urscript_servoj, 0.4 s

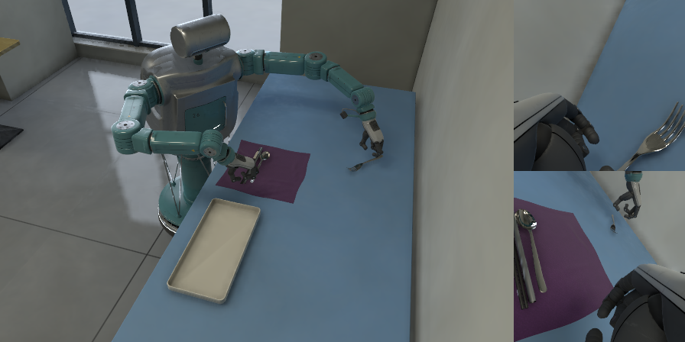R joints 112 37 -92 87 107 -57 -22, 606 -103 82, 0 0 -100, 38 93 0, 8, tips 18 31 106, 18 63 108, 6 44 74. L joints 112 47 -101 56 94 -50 6, 731 410 52, 0 0 -100, -100 6 0, 19, tips 17 -23 107, 17 -69 108, 6 -43 74. Torso joints 148. Base. Camera 1503 -693 1060, -61 44 -66, 58 81 0
servoj([1.9561, 0.6450, -1.6014, 1.5115, 1.8712, -0.9958, -0.3798]) # right
rq_move(235) # right
set_thumb([0.018, 0.031, 0.106]) # right
set_index([0.018, 0.063, 0.108]) # right
set_middle([0.006, 0.044, 0.074]) # right
servoj([1.9614, 0.8203, -1.7649, 0.9698, 1.6373, -0.8647, 0.0974]) # left
rq_move(206) # left
set_thumb([0.017, -0.023, 0.107]) # left
set_index([0.017, -0.069, 0.108]) # left
set_middle([0.006, -0.043, 0.074]) # left
set_torso([0.148])
set_base([0.000, 0.000, 0.0000])

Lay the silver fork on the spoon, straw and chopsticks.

servoj([1.9476, 0.8261, -1.7745, 0.9981, 1.6104, -0.8425, 0.1444]) # left
rq_move(212) # left
set_thumb([0.017, -0.024, 0.106]) # left
set_index([0.017, -0.065, 0.108]) # left
set_middle([0.006, -0.044, 0.074]) # left
